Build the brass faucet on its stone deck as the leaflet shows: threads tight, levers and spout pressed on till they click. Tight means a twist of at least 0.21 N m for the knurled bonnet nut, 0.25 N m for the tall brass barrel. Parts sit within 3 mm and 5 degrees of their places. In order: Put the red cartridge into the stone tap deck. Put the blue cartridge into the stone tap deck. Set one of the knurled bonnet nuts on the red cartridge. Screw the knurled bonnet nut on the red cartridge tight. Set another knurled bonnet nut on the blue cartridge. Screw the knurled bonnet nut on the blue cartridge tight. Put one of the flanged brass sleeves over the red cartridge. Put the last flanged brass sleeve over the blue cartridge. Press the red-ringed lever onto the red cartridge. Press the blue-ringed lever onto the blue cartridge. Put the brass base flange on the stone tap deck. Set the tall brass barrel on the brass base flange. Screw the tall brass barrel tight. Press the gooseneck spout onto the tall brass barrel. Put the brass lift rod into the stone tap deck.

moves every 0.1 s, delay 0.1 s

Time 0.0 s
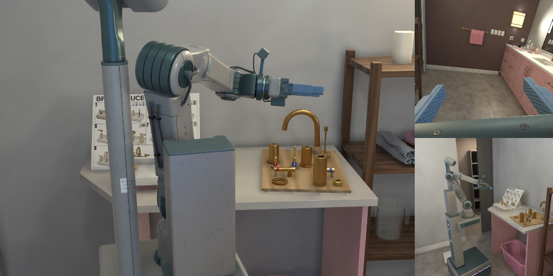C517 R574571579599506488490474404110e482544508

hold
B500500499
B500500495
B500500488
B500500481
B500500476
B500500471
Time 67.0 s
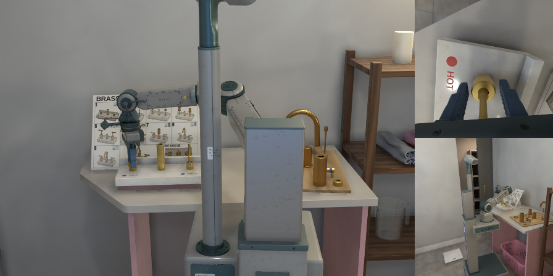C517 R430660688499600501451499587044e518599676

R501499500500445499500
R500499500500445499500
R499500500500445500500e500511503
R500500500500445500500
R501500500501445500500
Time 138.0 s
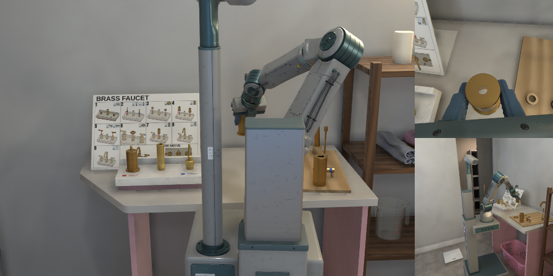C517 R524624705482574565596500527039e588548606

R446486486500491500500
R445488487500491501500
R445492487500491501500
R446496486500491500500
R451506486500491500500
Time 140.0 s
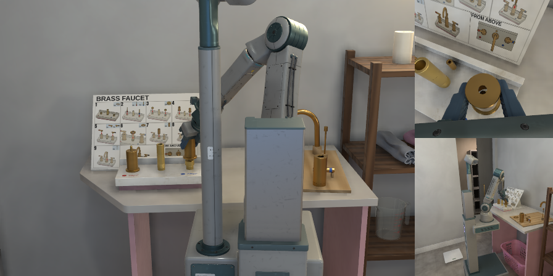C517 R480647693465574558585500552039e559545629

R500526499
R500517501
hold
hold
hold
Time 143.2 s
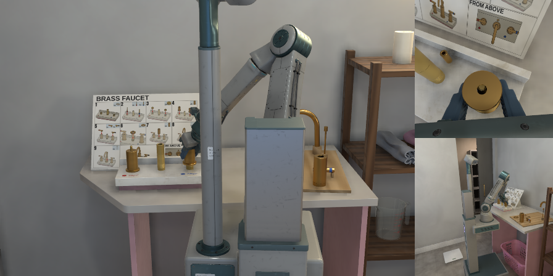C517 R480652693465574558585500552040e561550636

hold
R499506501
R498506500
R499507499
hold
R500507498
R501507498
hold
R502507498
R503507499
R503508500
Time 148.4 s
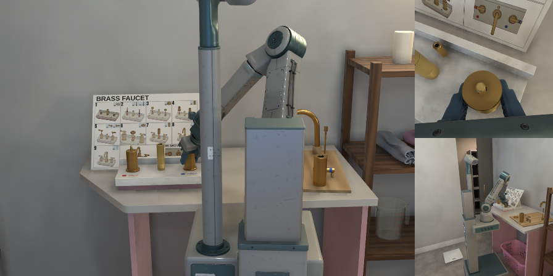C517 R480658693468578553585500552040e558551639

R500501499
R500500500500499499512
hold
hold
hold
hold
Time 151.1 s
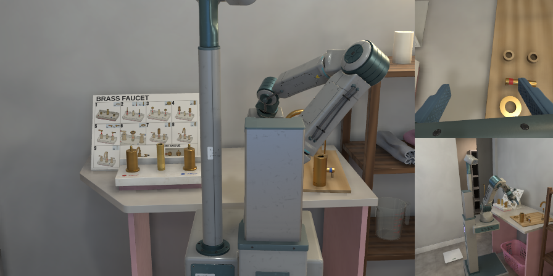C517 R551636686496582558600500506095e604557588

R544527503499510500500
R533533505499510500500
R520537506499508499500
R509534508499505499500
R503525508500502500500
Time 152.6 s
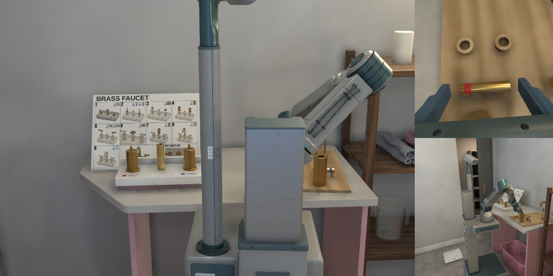C517 R566666694504583556600500492095e612567607

R500506502
hold
hold
R500500500500500500460
R500500500500500500460
R500500500500500500460
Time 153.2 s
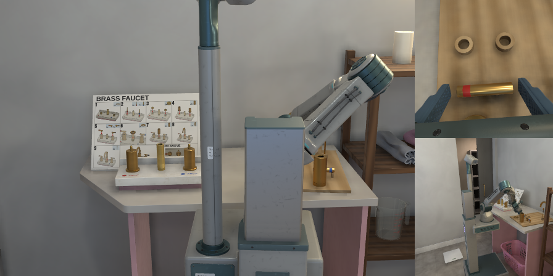C517 R567668694505583556600500492075e612568609

R500500500500500500490
R500500500500500500490
R500500500500500500490
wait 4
R498484500
R494468500
R478462499500499499500e471469486
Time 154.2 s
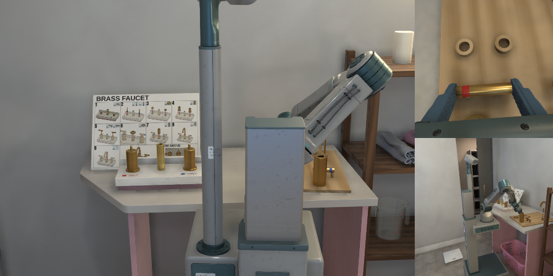C517 R566661694504583556600500492075e607562605

R463466499500498500500
R454471500
R450475499500499500500
R448478499500498500500e473485514
R447480499e474487516
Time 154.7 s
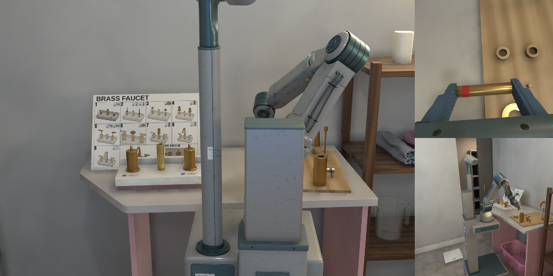C517 R542646693503583556600500495075e592551607

R447482499501499500500e471488517
R446484499501498500500e467488517
R446485499500498500500e465488516
R446485499e464489516
R445486499500498500500
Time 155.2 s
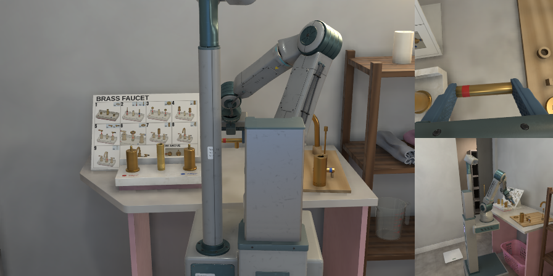C517 R513638692502583556600500497075e574544616

R445486499
R446487499
R445488499501498500500e466500518
R445489499e470504524
R445489499500498501500e471507528
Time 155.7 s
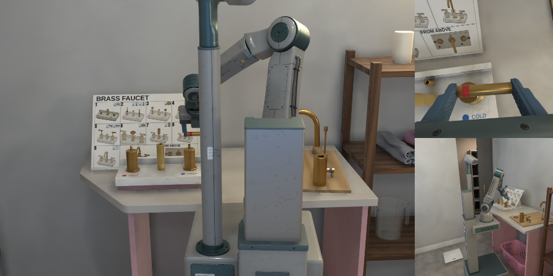C517 R483631691500582557600500500075e554543625

R444490498e470510530
R443491498500498500500e467514530
R443493498e464516529
R443494498501498500500e462517527
R443495499501498501500e460519525
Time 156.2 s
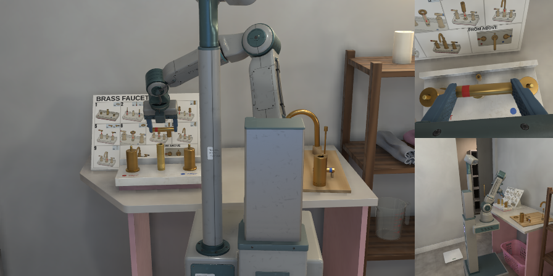C517 R453627689499582557600500502075e536550640

R444497499501498501500e458521522
R446501499
R452506498500498500500
R467514499
R483519500
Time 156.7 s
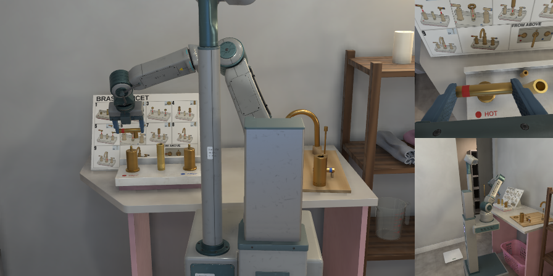C517 R427630688498583556600499505075e515561648

R494514500
hold
hold
hold
hold
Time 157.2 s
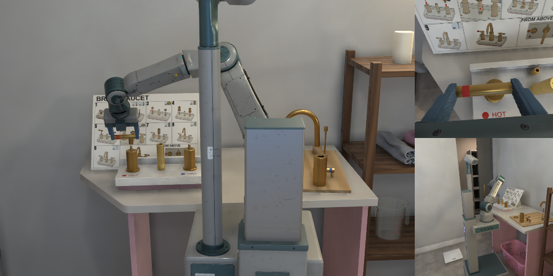C517 R426633688497582557600500505075e513563649

hold
R500500500
R499501502501500501500
R499503502
R500505501
R500505500
R500505500
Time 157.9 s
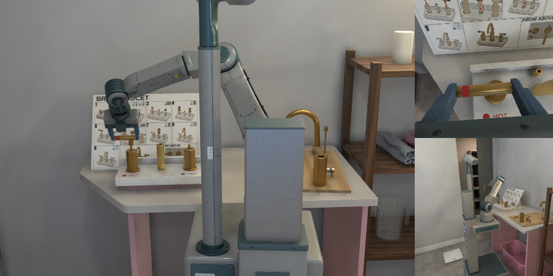C517 R426635688496582557600501505075e512564650

R500505500
R500506500
hold
hold
hold
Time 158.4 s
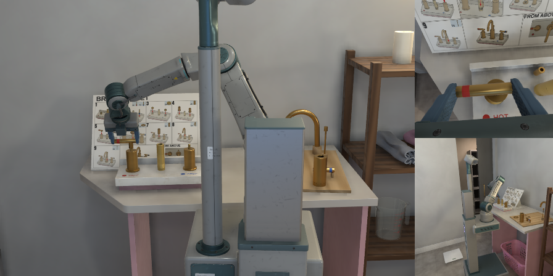C517 R425637688496582557600501505075e512564650

R501501500
R501502500
R500504500
R500506500
R500506500
R500506500
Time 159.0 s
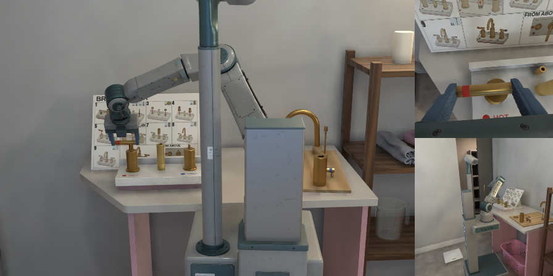C517 R425639688496582557600501505075e511565651

R500509500
R500511500
R500511500
hold
hold
R500507500
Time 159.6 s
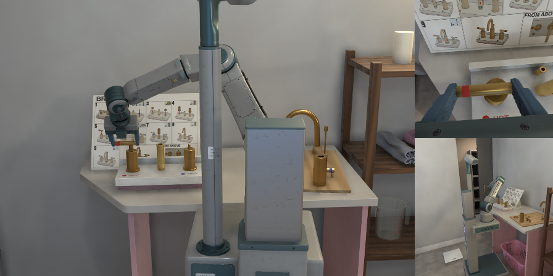C517 R425639688497581559600500505075e511565651

R500503500
R500501499
R500500499
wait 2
R500499500
R500498500
hold
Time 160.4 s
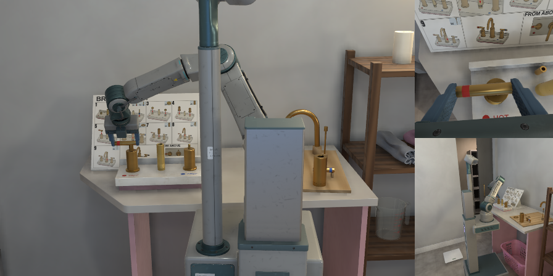C517 R425639689496582557600501505075e512565651

hold
R500500500
R500502500500500500513
R500503500
hold
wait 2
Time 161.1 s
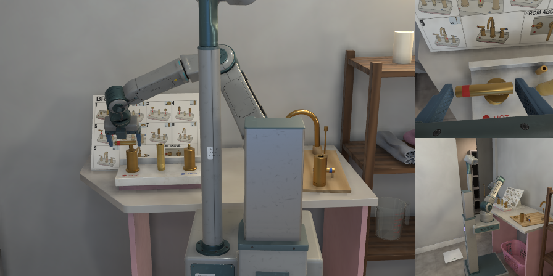C517 R425640688496582557600501505088e511565651

hold
R502484497499500500500e505496498
R506468494498501500507e511489493
R519460493497501500500e522481488
R532461495496501499500e532477485
R543467496495501499500e541476483
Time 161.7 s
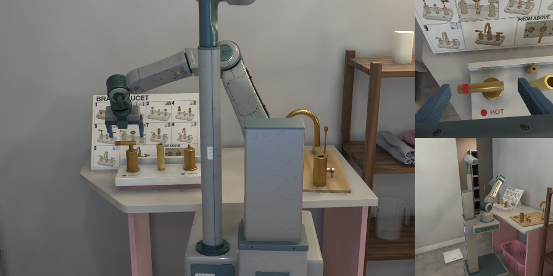C517 R431627686497584555600501504095e520558647

R549474497495501500500e545476481
R554481498495502500500e547478478
R556485498495502500500e546481475
R556490498495501500500e545484474
R556492499495501499500e544488475
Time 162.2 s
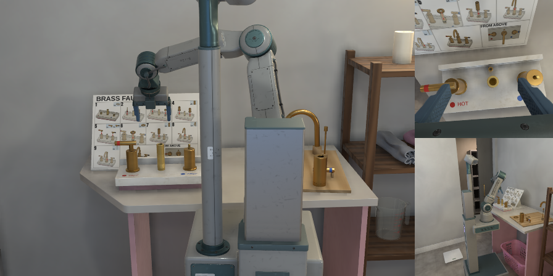C517 R458615686498588547600501502095e545547635

R557494499495502499500e544493477
R557496499495502500500e546499481
R558498499495501500500e548504486
R558499500495501500500e550509489
R558501499495501500500e549513491
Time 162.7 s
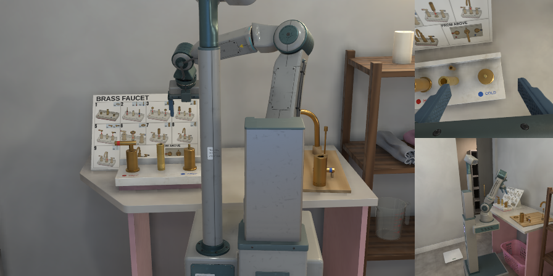C517 R488613686499592540600501500095e570547626

R558502499495501500500e548516491
R558503500495502499500e546518490
R557504500495502500500e543520488
R556506500495501500500
R557507500495501500500
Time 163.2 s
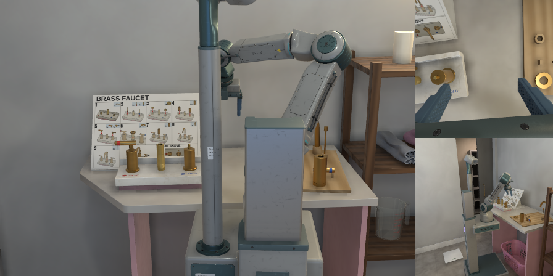C517 R518614686500595532600501498095e595557620

R557508500495501500500
R556508500495501500500
R555509500495502500500
R555511500495502499500e526522483
R555513500496501500500
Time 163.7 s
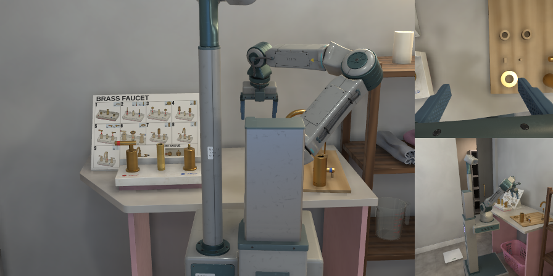C517 R548619687500597523600501496095e612568611

R555514500496501500500
R554516500495501500500
R552518501495501500500
R552521501495501500500e516521489
R551523501496501500500e515522491
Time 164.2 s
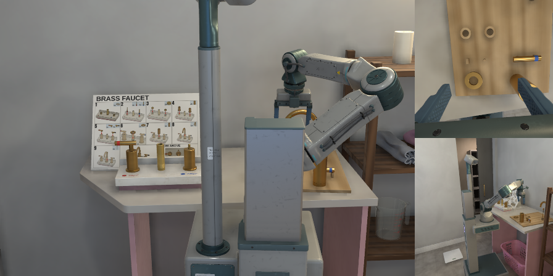C517 R577628688500599515600501494095e622580603

R548528501496502500500e514522493
R543533501496502500500e512521496
R534539501496501500500e511521500
R523542502496501500500e510521504
R511538503e507518506
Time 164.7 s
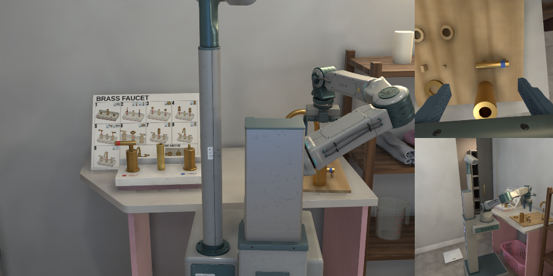C517 R599645689499600507600501492095e629592602

R504531503499500499500e505514505
R500517502
R499505501
hold
hold
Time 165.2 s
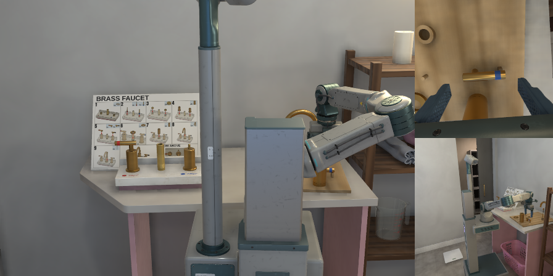C517 R601656690500600505600500492095e630595604

R501510499
R501521498
R501525499
R501523501
R500518502e503511504
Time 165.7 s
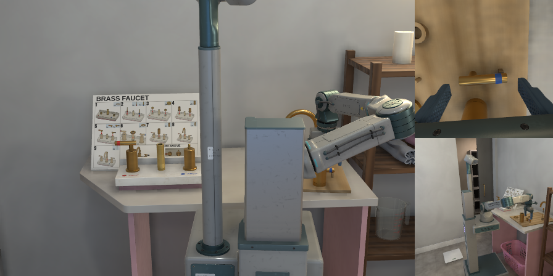C517 R602664689500600505600500492095e632599604

R500513502e503509503
R500507501e501505503
hold
hold
R500499500500501500460
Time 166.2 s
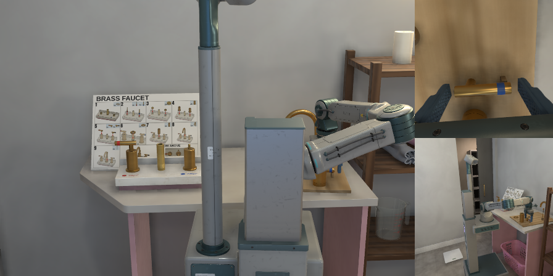C517 R602669690500600505600500492095e632602605

R500500500500500500460
R500500500500500500460
R500500500500500500490
R500500500500500500490
R500500500500500500490
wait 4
R499485500
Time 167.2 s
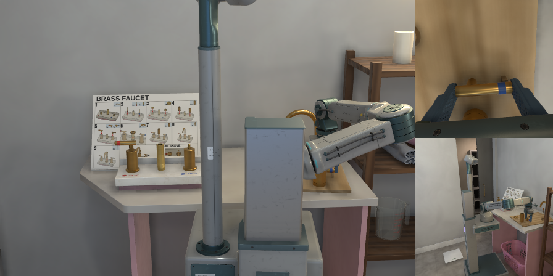C517 R601669690501600505600500491075e632601605

R494469500
R479462500500499500500e492480504
R464465501500498500500e491481510
R454470501500498500500e488480516
R450474501500498500500e486479519
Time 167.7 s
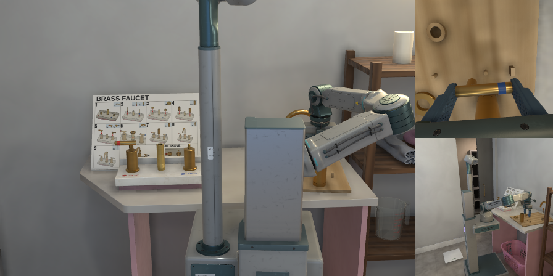C517 R591654690500600505600500493075e628591608

R448477501500498500500e485481522
R448479501500498500500e484482524
R447481501500498500500e482482525
R447482501500498500500e480482526
R447483501500498500500e477482527
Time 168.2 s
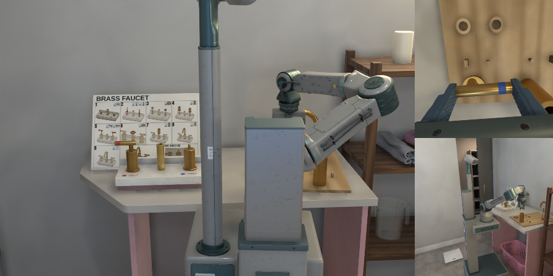C517 R563642690501600506600499496075e618581621

R447484501500498501500e475483527
R446484501500498501500e473484528
R446484501500498500500e470484528
R446486502500498500500e468485528
R446487501500498501500e466487528
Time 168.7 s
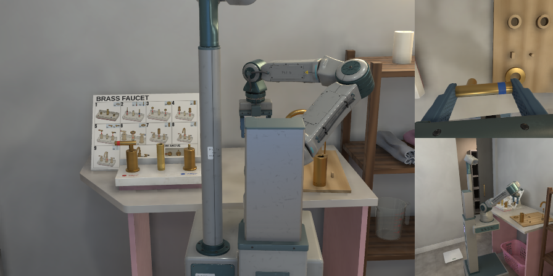C517 R534634690501600506600499500075e602572636

R446488502500498501500e464488527
R445490501500498500500e461489526
R444491501501498500500e459491525
R444493501501498500500e459493524
R448497502500498501500
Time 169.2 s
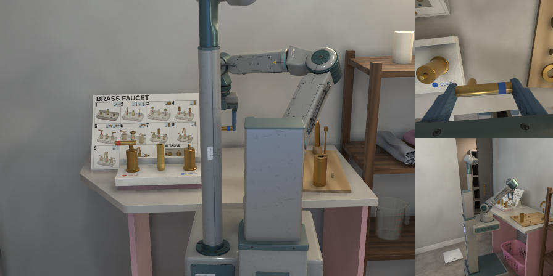C517 R504628690500600506600499504075e581567649

R453502502500498501500
R467511501
R481517500
R494513500
R499504500
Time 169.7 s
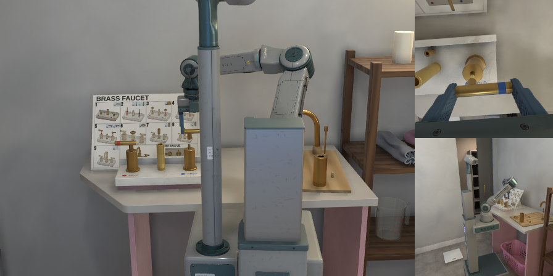C517 R486633690500600506600500506075e568568656

hold
hold
R500500500
R501501501
R501502501499501500500
R501504501
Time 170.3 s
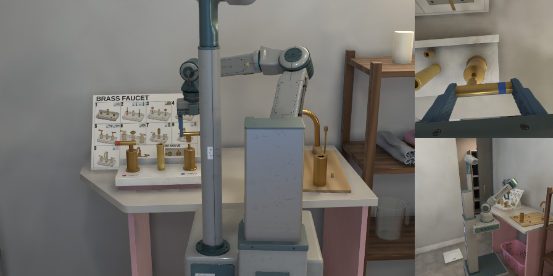C517 R486634690499600506600500506075e569568656

R501505500
R501506500
R500505500
R500505500e501504503
R500505500e501504503
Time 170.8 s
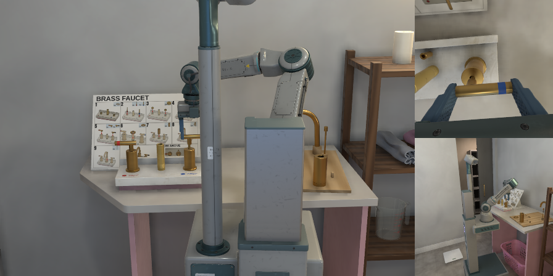C517 R486637691499600505600500505075e569569657

R500505500e501503502
hold
hold
hold
R501501500
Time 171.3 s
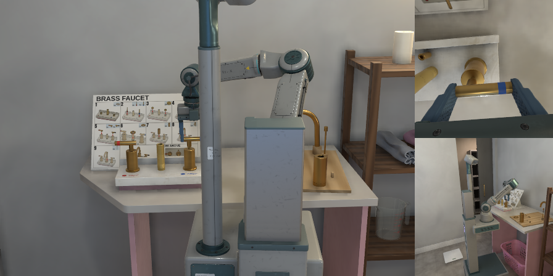C517 R486638691499600505600500505075e569570658

R501502500
R500504500
R500505500
R500506500
R500506500
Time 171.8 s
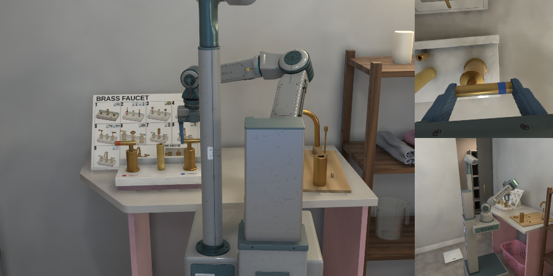C517 R486640691499600505600501505075e569570658

R501508500
R501511500
hold
hold
hold
R501507500
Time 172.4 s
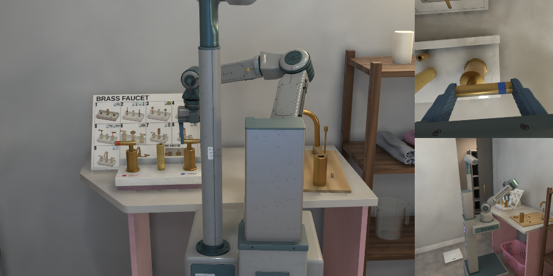C517 R486640691499600506600501505075e569570658

R501503500
R501501500
R501500499
hold
hold
R500499500
hold
R499499501
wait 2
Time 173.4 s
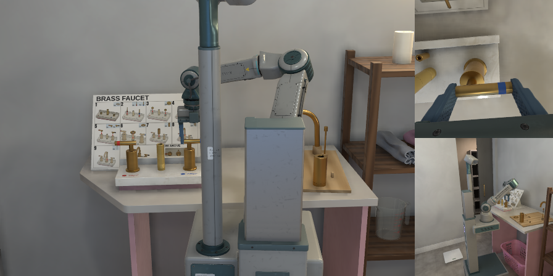C517 R486640691500600505600500505075e568570658

R500501501
R500503501500500500513
hold
hold
hold
hold
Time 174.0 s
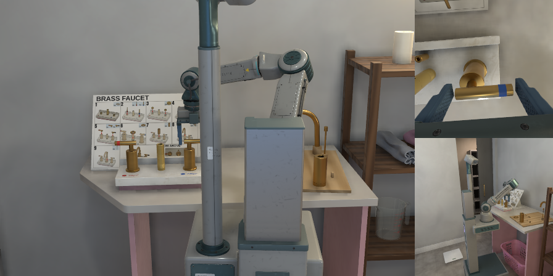C517 R486641691500600505600500505088e568570658

hold
R500483499e501496497
R503468498502499500488e504490490
R520468494505495500500e520487479
R538478490508490500500e538490469
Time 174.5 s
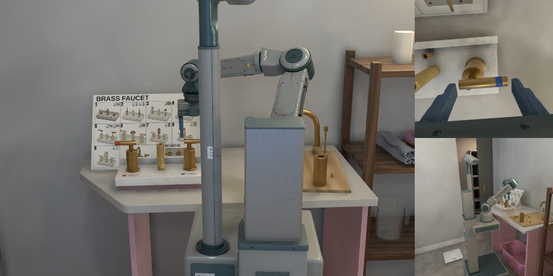C517 R489631690499600509600500508076e572567654

R550488488509488501500e551496464
R553496487509488502500e556505462
R553502487509489502500e559514462
R554505487509489502500e558523461
R553507487509489502500e557530459
